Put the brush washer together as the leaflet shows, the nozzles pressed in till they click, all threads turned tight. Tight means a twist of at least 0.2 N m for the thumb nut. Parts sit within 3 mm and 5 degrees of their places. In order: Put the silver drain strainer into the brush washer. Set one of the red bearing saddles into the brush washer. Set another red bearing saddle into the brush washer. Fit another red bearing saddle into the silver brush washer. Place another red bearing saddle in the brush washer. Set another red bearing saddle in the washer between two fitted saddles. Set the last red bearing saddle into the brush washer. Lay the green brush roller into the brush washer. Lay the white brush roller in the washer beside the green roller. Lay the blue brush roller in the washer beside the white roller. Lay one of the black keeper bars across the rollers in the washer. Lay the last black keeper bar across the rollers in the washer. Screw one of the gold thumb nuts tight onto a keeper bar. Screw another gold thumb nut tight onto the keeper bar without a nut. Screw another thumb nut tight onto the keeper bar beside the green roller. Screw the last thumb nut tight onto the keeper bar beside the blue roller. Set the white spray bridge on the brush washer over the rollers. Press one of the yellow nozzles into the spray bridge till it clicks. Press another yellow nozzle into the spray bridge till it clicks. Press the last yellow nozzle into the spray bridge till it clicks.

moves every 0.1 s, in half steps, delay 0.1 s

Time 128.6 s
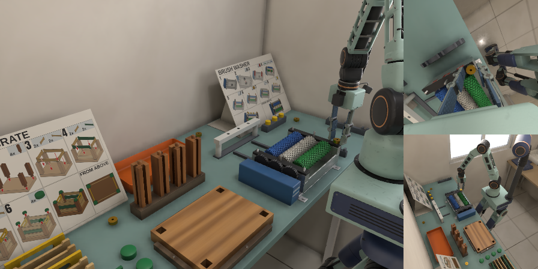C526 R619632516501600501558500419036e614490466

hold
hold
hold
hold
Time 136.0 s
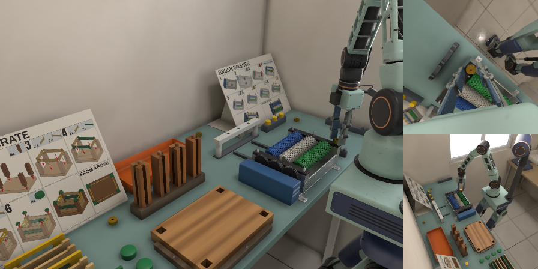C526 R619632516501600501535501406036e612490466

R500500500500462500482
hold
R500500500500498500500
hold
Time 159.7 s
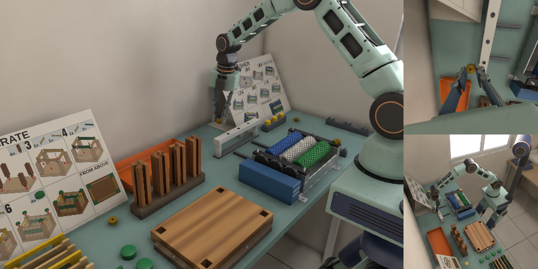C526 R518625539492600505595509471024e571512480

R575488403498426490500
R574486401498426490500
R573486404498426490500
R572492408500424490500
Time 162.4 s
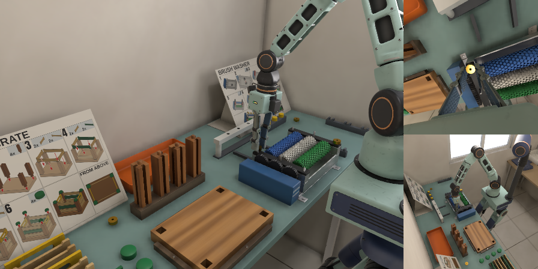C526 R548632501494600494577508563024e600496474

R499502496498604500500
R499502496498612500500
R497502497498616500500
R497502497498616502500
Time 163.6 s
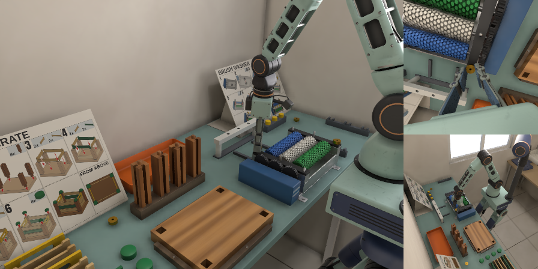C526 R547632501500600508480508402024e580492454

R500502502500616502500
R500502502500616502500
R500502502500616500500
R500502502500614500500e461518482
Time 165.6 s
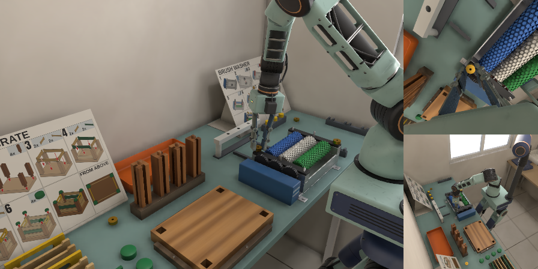C526 R547632501492600497597508521024e550507435

hold
hold
R500502500500500500512
hold
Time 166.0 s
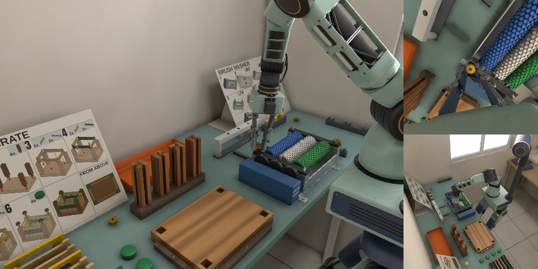C526 R547632501492600498599508514024e549507434

R500500500
hold
R500498500500476500500
R500496500500436498500
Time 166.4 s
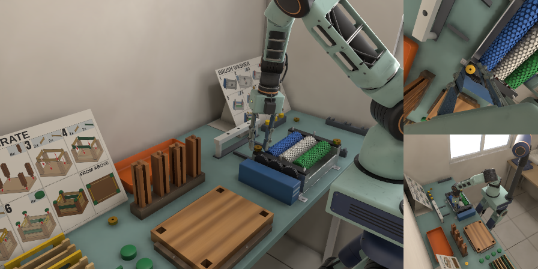C526 R547632501492600498598508517036e549507434

R500494502502406498500
R498496502503392497500
R498498500503388497500e518488515
R498500500503386497500
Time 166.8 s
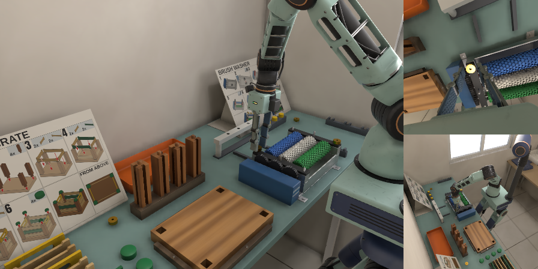C526 R547631501497600495562506578036e554504438

R500500500503386497500
R500500500504384499500
R500500500502384502500
R500500500502384502500
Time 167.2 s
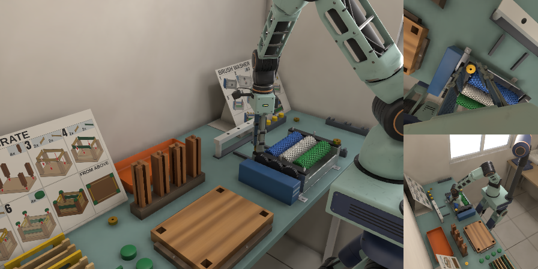C526 R547631501501600497491503600036e559500441

R500500500502384502500
R498500498502384502500
R500500500500384502500
R500500500500386500500
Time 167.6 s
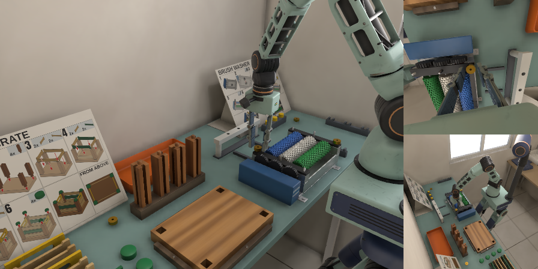C526 R547631501500600501411500546036e567496446

R500500500500384500500
R500500498500384500500e523494519
R502500500500384498500
R500500500500386498500
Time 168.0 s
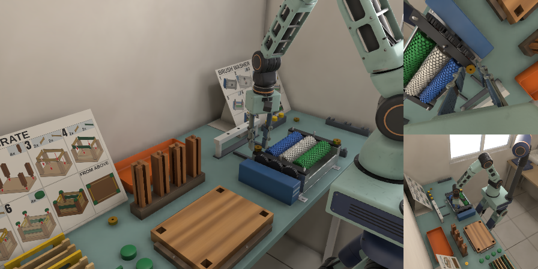C526 R547631501500600501408500460036e573494451

R500500500500386500500
R500500500500384500500
R500500500500384498500
R498500500500384498500
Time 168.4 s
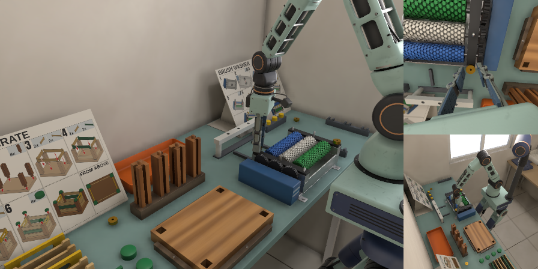C526 R547631501499600501462501408036e579493456

R500500500500386500500
R502500500500386500500
R502500500500384498500
R500502500500386498500
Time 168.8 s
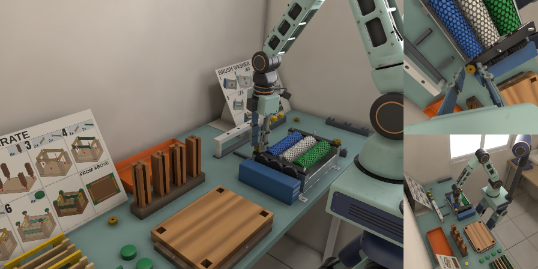C526 R547631501500600501557501418036e584492460

R500502500500384500500e518502518
R500502500500384500500
R500502498500402500500
R500502500500432500500
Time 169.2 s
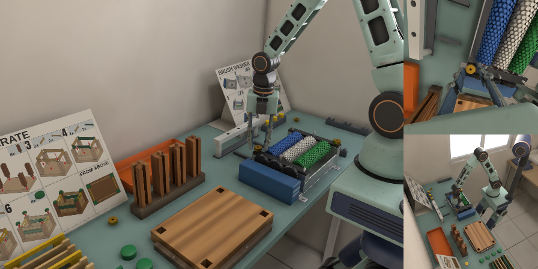C526 R547632501500600501600500490036e588493465

R500500500500462500482
R500500500500486500500
hold
hold
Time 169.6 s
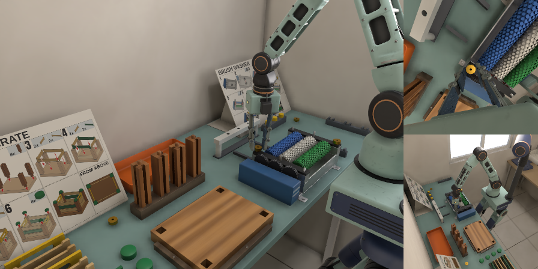C526 R547632501500600501599500515029e590493467

hold
hold
R498500500500500500493
R498500500500500500504
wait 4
R500500500500540500500
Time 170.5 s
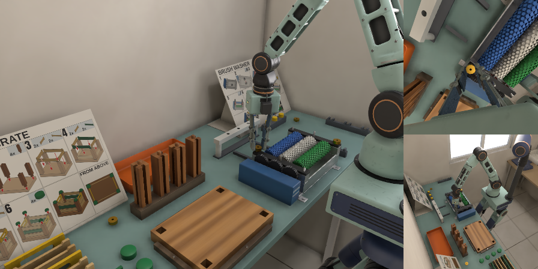C526 R547632501500600501599500515024e590493467

R500500500500582500500
R500500500500602500500
R500500500500608502500
R500500500500614502500
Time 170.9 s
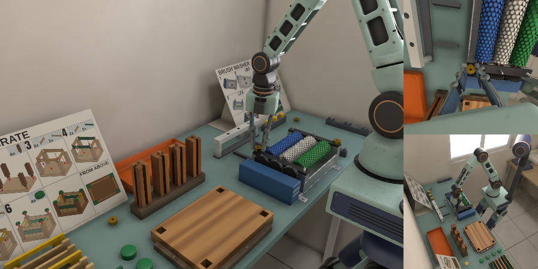C526 R547632501500600501589500455024e587493464

R500500500500614500500
R500500500500612500500
R500500500500612500500
R500500500500612500500
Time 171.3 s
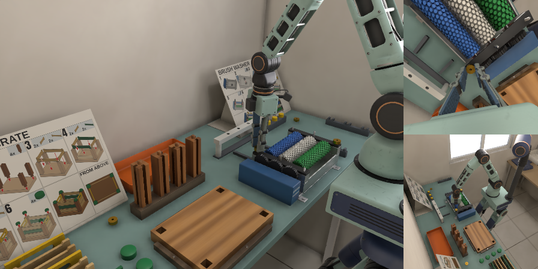C526 R547632501500600501524501403024e583493460

R502500500500614502500e474502475
R502500500500612502500
R502500498500612500500
R500500498500612500500
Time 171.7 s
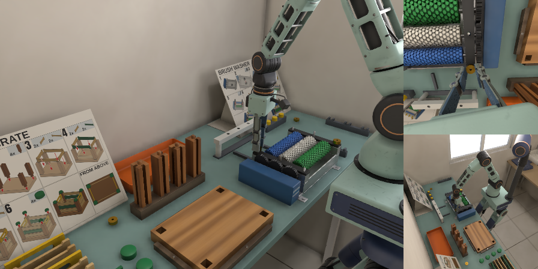C526 R547632501499600501442500418024e577493455

R500500498498612500500
R500500498498612500500
R500500498500614500500
R500500498500612502500
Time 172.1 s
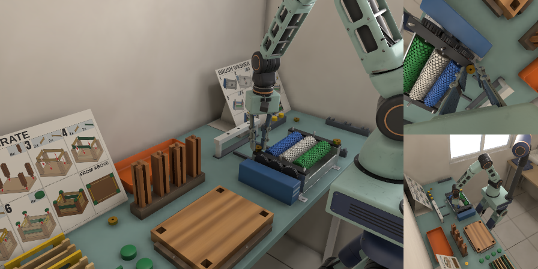C526 R547632501500600500400500491024e572494451

R500500498500612502500
R500500498500612500500
R500500498500612500500
R500500498500612502500e466516469
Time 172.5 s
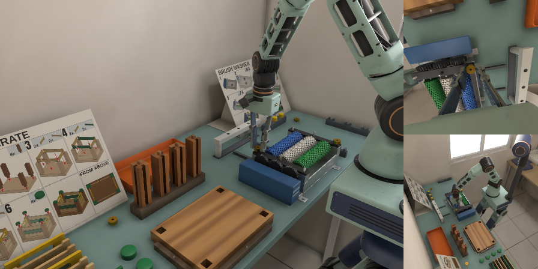C526 R547632501500600500428500570024e566496446

R500500498500612502500
R498500498500612500500
R498500498500612500500
R498500498500612500500
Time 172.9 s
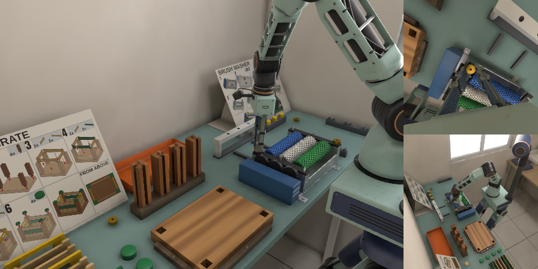C526 R547632501500600500506500600024e558500439

R498500500500612500500
R498500500500612500500
R498500500502610500500
R498500500502600500500
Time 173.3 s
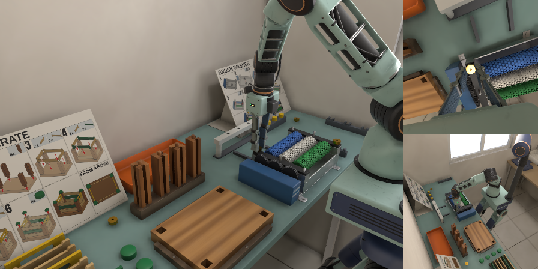C526 R547632501500600500580500560024e551506434

R498500500502582500500
R498500500500550500500
hold
hold
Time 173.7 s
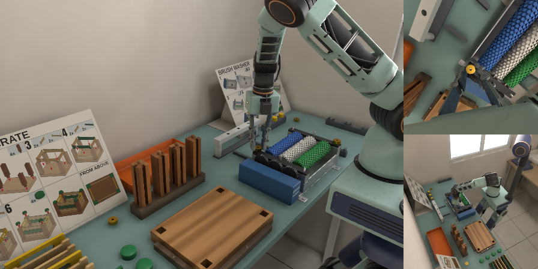C526 R547632501500600500599500515024e545511429

hold
R498500500500498500512
hold
hold
hold
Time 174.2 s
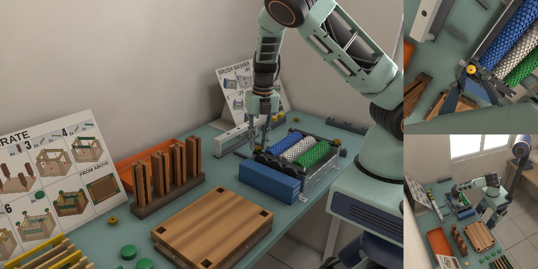C526 R547632501500600500599500514032e545511429

R502498502500478500500
R502496500500438500500
R504498499500406500500
R502500500500390500500e531470522
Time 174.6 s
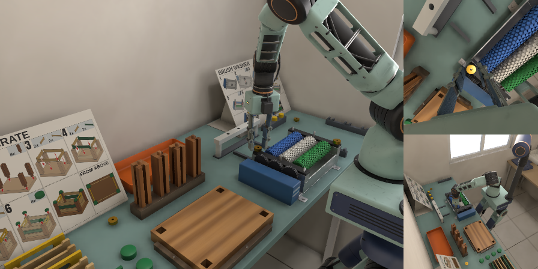C526 R547632501500600500596500528036e548509431

R500500500500386498500
R500500500500386498500
R500498500500384500500
R500498500500384500500
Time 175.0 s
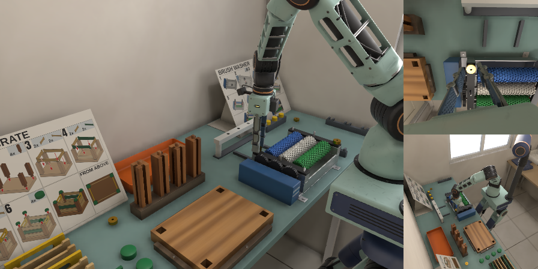C526 R547632501500600500535500594036e555503436

R500500500500384500500
R500500500500384500500
R502500500500384498500
R500500500500386498500
